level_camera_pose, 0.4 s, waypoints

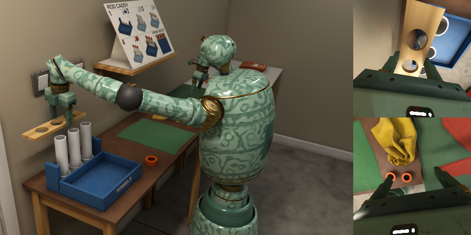R 153 630 1767, -18 98 8, 42 1 91, 110. L -404 558 1124, -5 100 3, 89 6 -44, 64. Base. Camera 805, 3 42 91, 100 -7 0
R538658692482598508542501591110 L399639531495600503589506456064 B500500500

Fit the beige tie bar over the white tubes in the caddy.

R538657692 L413644534495600503590506456054
